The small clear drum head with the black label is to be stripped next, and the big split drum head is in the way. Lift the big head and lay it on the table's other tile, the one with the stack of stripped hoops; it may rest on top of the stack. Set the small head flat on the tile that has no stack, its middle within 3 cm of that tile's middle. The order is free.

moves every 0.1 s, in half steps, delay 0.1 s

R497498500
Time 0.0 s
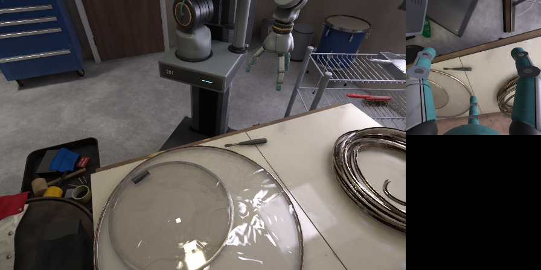C545 R564608431500600500591500459142t500418647i571541647m429541647e525485463

R493500498500504497500
R488502491502510496500
R477508482504524492500
R464512472505538486500
R449520458507552482500
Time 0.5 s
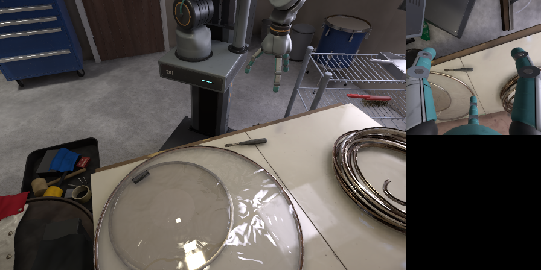C545 R561609429504600502586497449142t500418647i571541647m429541647e523485461

R438524449508564477500
R431526444509570476500
R427528442508574474500
R427528442509576476500
R427528442508576474500
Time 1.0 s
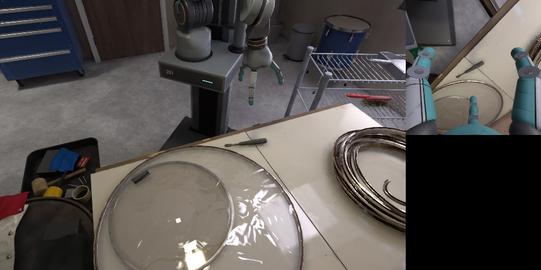C545 R548615417523597502550490414142t500418647i571541647m429541647e514486451

R428528443508576474500
R428528443508576474500
R425528446509578476500
R422530448511578477500
R414532457512578479500
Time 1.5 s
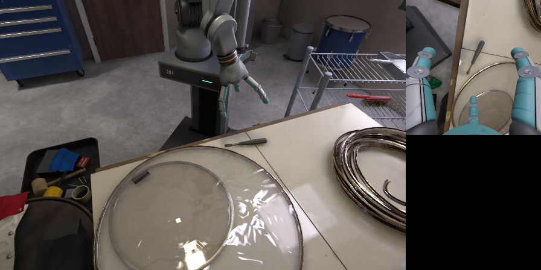C545 R533622405539592491494493400142t500418647i571541647m429541647e503491439

R406534463511578482500
R399534470513578483500
R394536474514578485500
R391536476514578485500
R387538479515578487500
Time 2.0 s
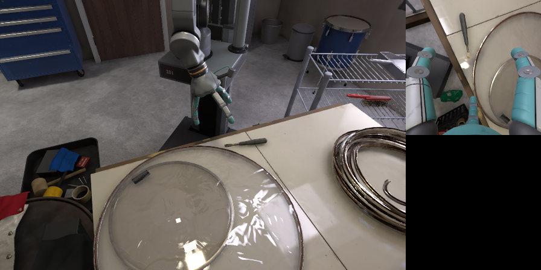C545 R512629398541588477441506420142t500418647i571541647m429541647e488497429

R387538479515578487500
R389536477515578487500
R395538478515578487500
R401542481513576488500
R418552483510574490500
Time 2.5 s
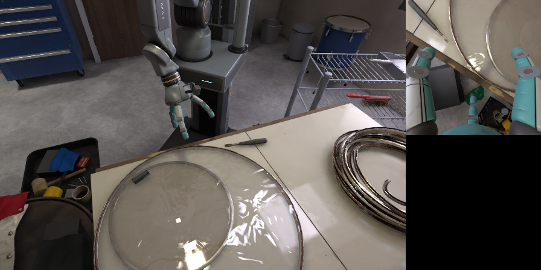C545 R489638393534587465409522466142t500418647i571541647m429541647e471505424

R438564486505572494500
R460572492502564496500
R479578498499554498500
R491570502497540502500
R498560504497526502500
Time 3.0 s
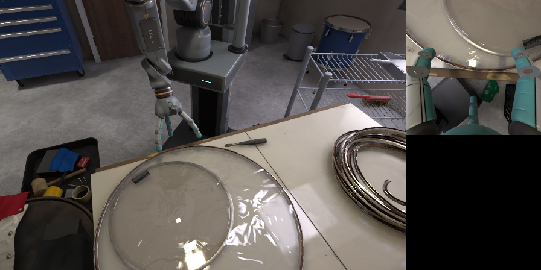C545 R480653391519587454404526509142t500418647i571541647m429541647e465520412

R500542503497514502500
R500526503498506501500
R500512500
hold
hold
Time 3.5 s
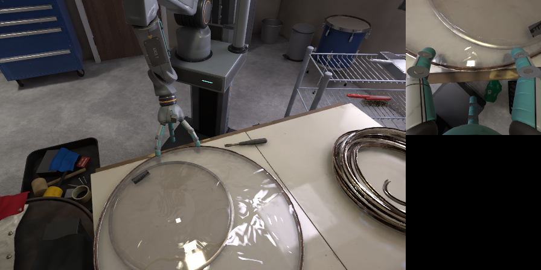C545 R480659391515587452404525515142t500418647i571541647m429541647e465527408

hold
hold
hold
R500498503
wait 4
R500502500
R502508499
R500512497
R502512499
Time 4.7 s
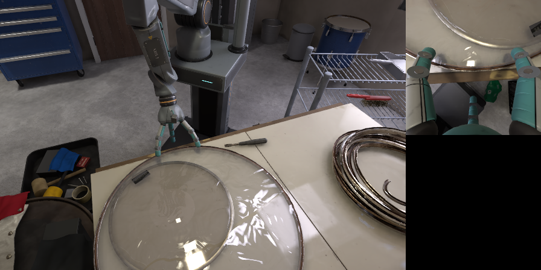C545 R480660391515587452404525515142t500418647i571541647m429541647e465529407

R500510500
R500510500
R498510501
R498510501
R500510503
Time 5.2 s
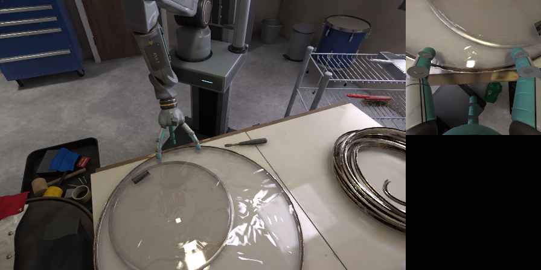C545 R480662391515587452404525515142t500418647i571541647m429541647e465531405

R501510502
R501510502
R500510500
R498512501
R500512500
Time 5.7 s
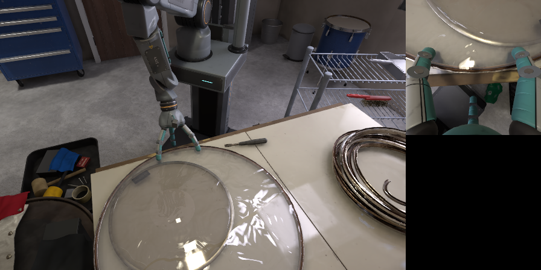C545 R480664391515586452404525515142t500418647i572541646m429541647e464534404

R500498500500500500500i498501501
hold
Ri497502501
Ri497501501
hold
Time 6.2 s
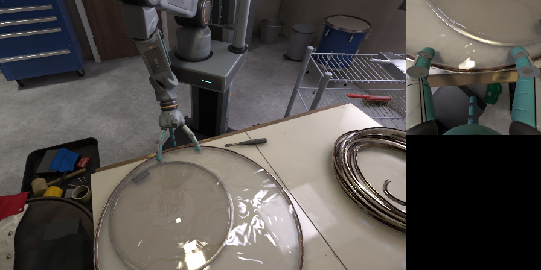C545 R480664391515586451404525515142t500418646i572541647m429541647e464534404

hold
R500502500503500500500i497501501
Rt500501501
R498504501504498499500i496501501
R496508501i496501500
R491510502504496499500t500501500
R483510500503496500500i496502500
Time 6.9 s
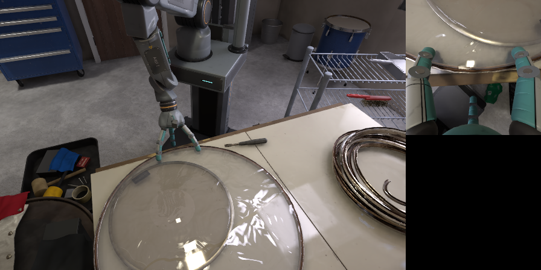C545 R480665391516587452404525514142t500417647i572540646m429541647e464534405

R471510501503494500500
R460508502503492500500t500505501
R452508503504488499500t500506502i496505501
R440506502504486499500
R430506502504484499500t500507503i495507501
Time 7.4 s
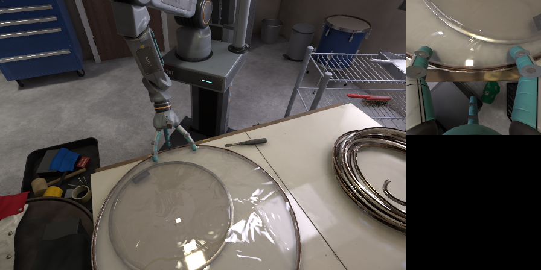C545 R473665391518587453403525509142t500415645i571538646m429541647e455533409

R420506502504482499500t500508503
R411506501504482499500t500509504i496509501
R407506502504480499500t500510504i496509500
R405506503503480500500t500510504i496510500
R405508503503482500500t500511504i496511499
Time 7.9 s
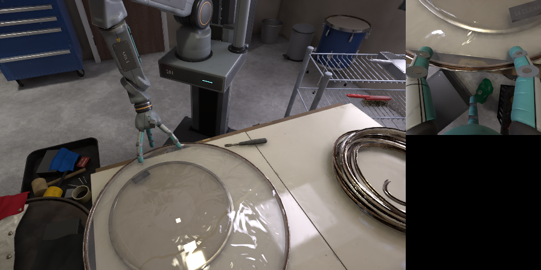C545 R457665391525586456403525496142t500415645i571538648m429541647e439532419

R405508506503482500500
R406506507504482502500t500511504i497511499
R407506512504484502500t500511504
R413508517504486502500t500511504i496511499
R421510521504488502500t500511503i496511498
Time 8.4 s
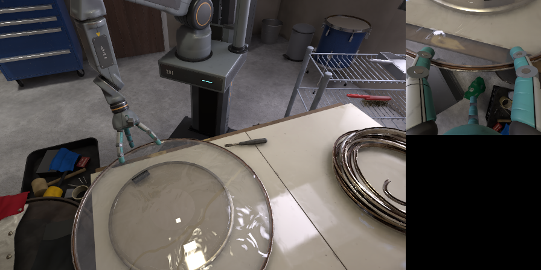C545 R439665393531586459405526483142t500417647i571539648m429541647e428534428

R437514522504492502500i496511498
R451520521i495511498
R464526522504498502500i494511499
R473530520t500506502
R480526520t500503501i493505501
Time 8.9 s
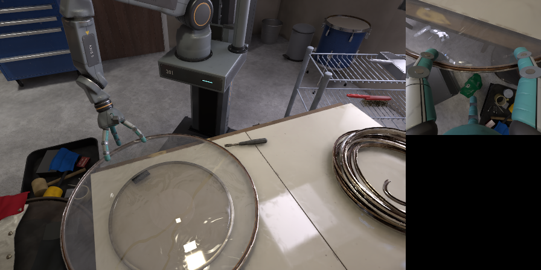C545 R428667397533586461406527478142t500423648i573545645m429541647e422537433

R482526526t500503501i492505501
R487524529504502505500t500501501i490504502
R491514529502504503500t500497500i496497502
R495510526t500497499i498495502
R499508518t500497499i499494502
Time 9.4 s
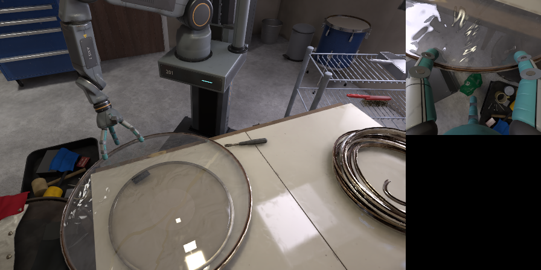C545 R425671402532587461406526480142t500421648i569547645m429541647e418540436

Ri500494502
R502504506501500502500t500499500i500495502
R502504503i499495502
hold
hold
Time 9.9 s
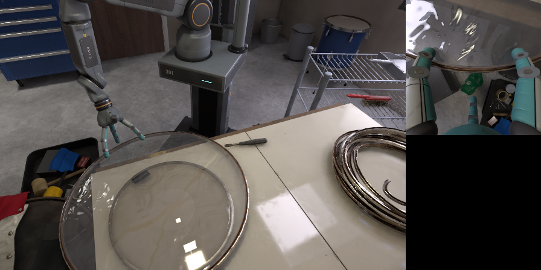C545 R425671404531586461405526481142t500418647i571541647m429541647e418540437

R503498500t500506500i494495500m505497500
R503490500t500513500i489494500m510494500
R503478500498498501500i490494500m510494500
R503468500496500498500t500513500i489494500m509495499
R503460500488502494500t500497500i489494500m509495499
